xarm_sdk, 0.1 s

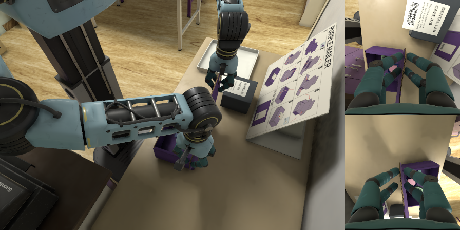R 505 -96 976, -3 -1 -100, -99 -13 3, 6, tips 19 -13 131, 19 10 131, -19 10 131, -19 -18 131. L 433 173 976, -3 -1 -100, 92 38 -3, 5, tips 19 15 130, 19 -6 131, -19 -9 131, -19 9 131. Base. Camera 626 -309 1535, -36 43 -83, 80 59 -5
right.set_servo_cartesian([504.9, -95.6, 976.1, 178.1, -0.1, -82.4])
right.set_gripper_position(49)
right.move_thumb(18.7, -13.1, 130.8)
right.move_index(18.6, 9.6, 130.9)
right.move_middle(-18.6, 10.4, 130.9)
right.move_ring(-18.6, -18.0, 130.7)
left.set_servo_cartesian([433.1, 173.1, 975.8, -178.3, -0.1, 112.4])
left.set_gripper_position(38)
left.move_thumb(18.6, 14.8, 130.4)
left.move_index(18.6, -6.4, 131.0)
left.move_middle(-18.6, -9.0, 131.0)
left.move_ring(-18.6, 8.7, 130.7)
base.move(0.0, 0.0, 0.0)

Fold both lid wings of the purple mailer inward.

right.set_servo_cartesian([486.4, -93.3, 976.5, 178.6, -0.5, -109.2])
right.set_gripper_position(0)
right.move_thumb(18.7, -11.6, 130.8)
right.move_index(18.6, 4.6, 130.9)
right.move_middle(-18.6, 5.4, 131.0)
right.move_ring(-18.6, -18.9, 130.6)
left.set_servo_cartesian([418.6, 162.4, 976.2, -179.2, -0.8, 139.4])
left.set_gripper_position(19)
left.move_thumb(18.6, 14.3, 129.9)
left.move_index(18.6, -2.9, 130.0)
left.move_middle(-18.6, -8.3, 130.8)
left.move_ring(-18.6, 4.8, 129.7)
